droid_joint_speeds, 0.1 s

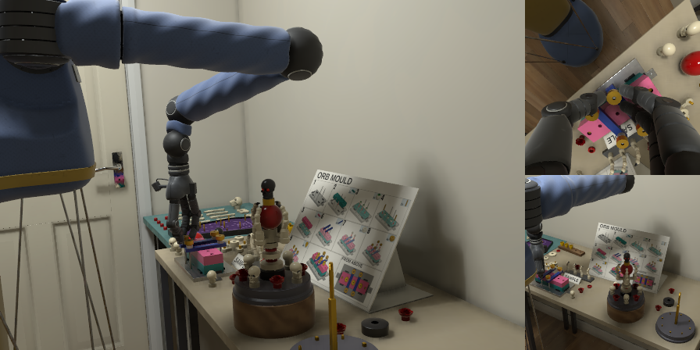R joints 86 5 -113 125 -72 -18 161, 420 105 103, 1 3 -100, 68 74 3, 22, tips 0 -23 176, 15 20 177, -15 24 178. Torso joints 838. Base. Camera 53 -1442 505, 37 92 -15, 92 -38 -5

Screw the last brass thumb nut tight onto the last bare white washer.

[0.00, 0.00, 0.00, 0.00, 0.00, 0.00, 0.00, 0.81, 0.000, 0.000, 0.000, 0.000, 0.000, 0.000, 0.000, 0.000, 0.000, 0.000, 0.000, 0.000, 0.00]
